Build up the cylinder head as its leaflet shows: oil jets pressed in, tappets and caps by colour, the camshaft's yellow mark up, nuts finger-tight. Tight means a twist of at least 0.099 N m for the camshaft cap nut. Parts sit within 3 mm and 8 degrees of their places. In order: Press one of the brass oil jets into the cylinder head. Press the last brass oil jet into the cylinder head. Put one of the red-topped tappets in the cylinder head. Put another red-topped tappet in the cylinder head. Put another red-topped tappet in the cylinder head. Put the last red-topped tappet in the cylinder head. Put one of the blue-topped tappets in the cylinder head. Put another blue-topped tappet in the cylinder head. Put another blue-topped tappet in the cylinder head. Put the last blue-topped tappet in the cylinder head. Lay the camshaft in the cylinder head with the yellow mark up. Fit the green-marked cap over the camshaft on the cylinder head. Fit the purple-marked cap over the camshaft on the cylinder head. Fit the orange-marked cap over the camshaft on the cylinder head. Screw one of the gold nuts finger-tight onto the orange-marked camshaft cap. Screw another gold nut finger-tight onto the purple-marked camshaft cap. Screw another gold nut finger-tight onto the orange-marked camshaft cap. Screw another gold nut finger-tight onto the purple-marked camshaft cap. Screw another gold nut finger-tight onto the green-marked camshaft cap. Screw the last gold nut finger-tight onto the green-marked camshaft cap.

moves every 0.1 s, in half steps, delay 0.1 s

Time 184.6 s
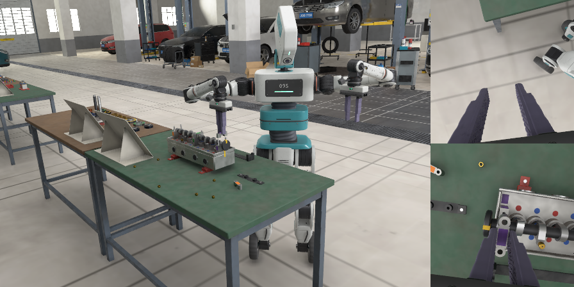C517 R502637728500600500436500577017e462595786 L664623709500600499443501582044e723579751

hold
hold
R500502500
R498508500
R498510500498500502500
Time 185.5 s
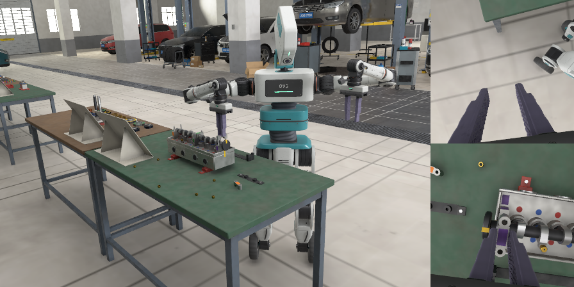C517 R502640728500600500436500577017e462595787 L665623709500600499443501582044e723579751

R500510500
R500510500
R500510500
R500508500
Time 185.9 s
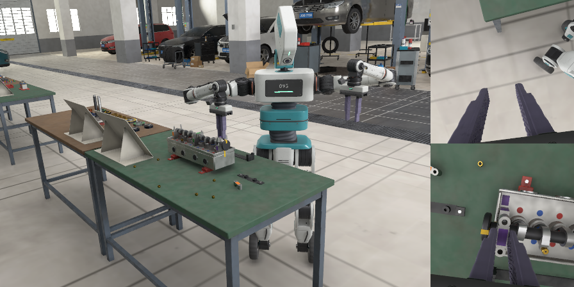C517 R502643728500600500436500577017e462596788 L665623709500600499443501582044e723579751

R500508500
R500510500
R500510500
R500510500
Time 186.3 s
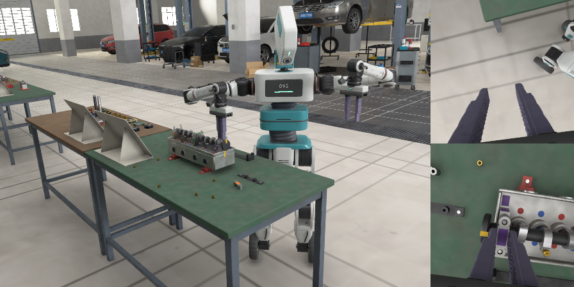C517 R502645728500600500436500577017e462597788 L665623709500600499443501582044e723579751

R500510500
R500510500
R500508500
R500508500
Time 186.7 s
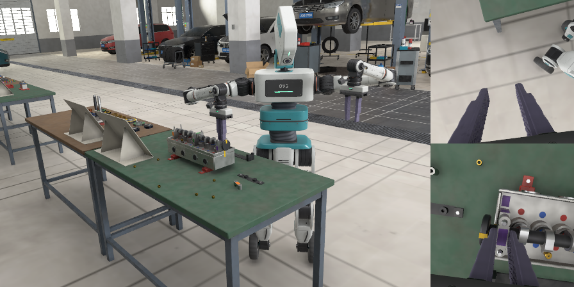C517 R502647728500600500436500577017e462597789 L665623709500600499443501582044e723579751

R500510500
R500516500
R500500500
hold
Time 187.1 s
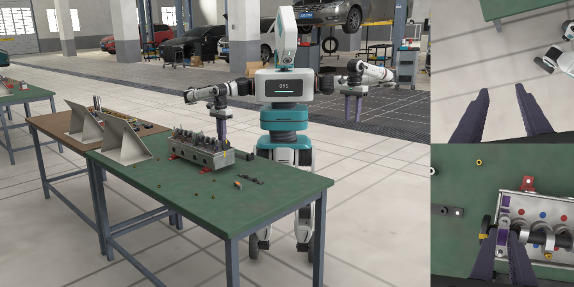C517 R502647728500600500436500577017e462597788 L665623709500600499443501582044e723579751

hold
hold
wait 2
R500500500500500500510
R500500500500500500507
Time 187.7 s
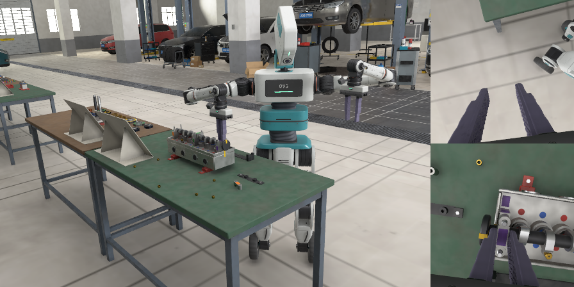C517 R502647728500600500436500577017e462597788 L665623709500600499443501582044e723579751

hold
hold
R502492498
R502474498
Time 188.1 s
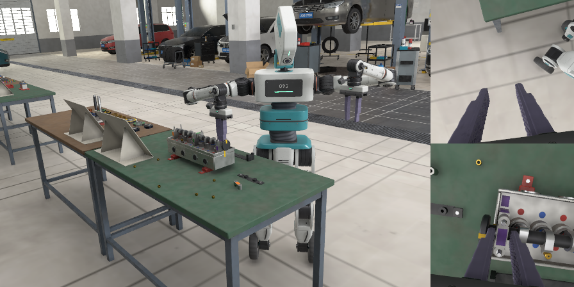C517 R502646728499600500436500577024e462597788 L665623709500600499443501582044e723579751

R507460483500496500500
R515458450500486500500e518488444
R523472423500472500505e527472427
R527492407500458500500e533472424
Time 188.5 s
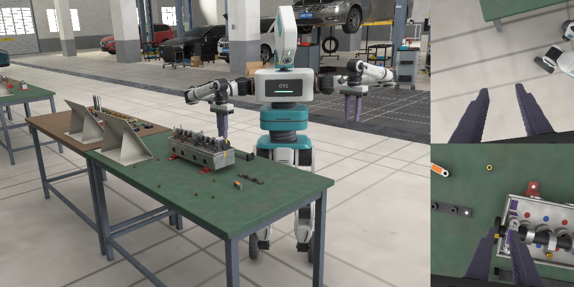C517 R505639718500600500428500570024e465594778 L665623709500600499443501582044e723578751

R528508403500448500513e542484421
R528520403498444500500
R526528403498444502518
R528538405498444500500
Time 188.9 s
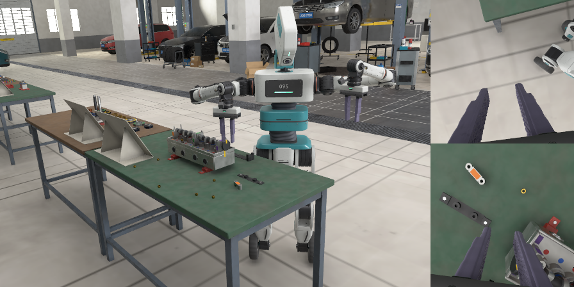C517 R511643694500600501405500531044e475592761 L664623709500600499443501582044e723579751

R527546411498444500500
R524554415496444499500
R522562420496444501500
R520572430498444502500
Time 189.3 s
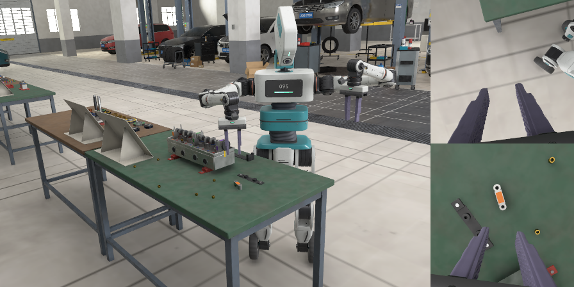C517 R516653678501600501400501494044e489595747 L664623709500600499443501582044e723579751

R516578446498448500500
R509582465496452499500
R503576482496464501500
R501556494498482502500e508520499
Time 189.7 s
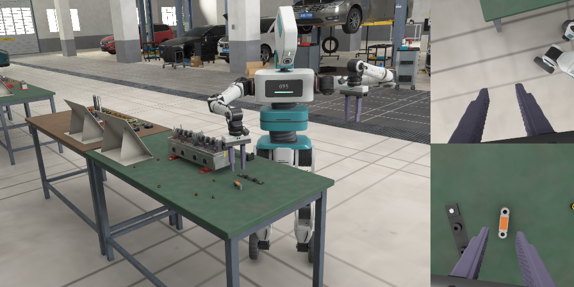C517 R518669670501600500408501461044e498602742 L664623709500600499443501582044e723579751

R500532498e502508502
hold
hold
hold
